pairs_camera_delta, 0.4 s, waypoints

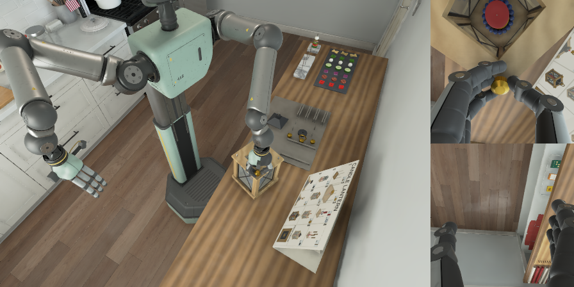R -460 135 893, 6 61 79, 94 23 -25, 126, tips 0 -75 145, 23 74 147, 0 74 147, -23 74 147. L 185 117 1112, 6 60 80, 96 18 -21, 16, tips 0 15 144, 23 -4 144, 0 -19 147, -23 -12 146. Base. Camera 1188, -6 -60 -80

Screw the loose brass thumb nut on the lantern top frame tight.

R: position x=+0 y=+0 z=+0 middle middle_x=+0 middle_y=+0 middle_z=+0 ring ring_x=+0 ring_y=+0 ring_z=+0 | L: position x=+4 y=+5 z=-5 rotation rx=+3.0 ry=+31.4 rz=+40.9 grip=-15 thumb thumb_x=+0 thumb_y=-7 thumb_z=-3 index index_x=+0 index_y=+0 index_z=+0 middle middle_x=+0 middle_y=+7 middle_z=-2 ring ring_x=+0 ring_y=+4 ring_z=-1 | base forward=+0 left=+0 turn_left=+0.0
